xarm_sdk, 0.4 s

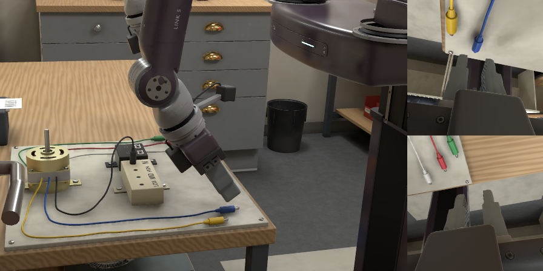R 349 -225 129, -33 0 -94, 0 -100 0, 22. L 322 160 46, -56 -5 -83, 8 -100 0, 21. Base. Camera 606 1031 459, -25 -91 -33, -97 25 4
right.set_servo_cartesian([349.4, -224.6, 128.9, -180.0, 19.4, -0.1])
right.set_gripper_position(197)
left.set_servo_cartesian([322.0, 160.2, 45.8, 179.9, 34.2, 4.4])
left.set_gripper_position(191)
base.move(0.0, 0.0, 0.0)

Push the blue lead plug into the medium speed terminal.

right.set_servo_cartesian([349.4, -224.8, 128.9, -180.0, 19.4, -0.1])
left.set_servo_cartesian([325.7, 160.7, 31.5, 179.9, 34.3, 3.3])
